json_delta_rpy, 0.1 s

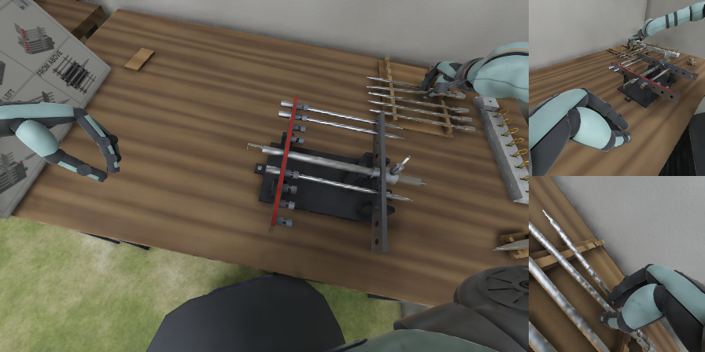R 558 -597 32, 16 -14 -98, 92 -33 19, 16, tips 13 25 105, 18 54 106, 4 54 105. L 387 130 160, -57 -39 -72, -66 75 12, 3, tips 13 -32 105, 17 -47 106, 3 -47 105. Base. Camera 212 -21 414, 43 -17 -89, -24 -97 7

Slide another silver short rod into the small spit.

{"right": {"grip": 0.15, "thumb": {"thumb_x": 0.1, "thumb_y": 3.9, "thumb_z": 0.0}, "index": {"index_x": 0.0, "index_y": -4.7, "index_z": 0.0}, "middle": {"middle_x": 0.0, "middle_y": -3.7, "middle_z": -0.2}}}
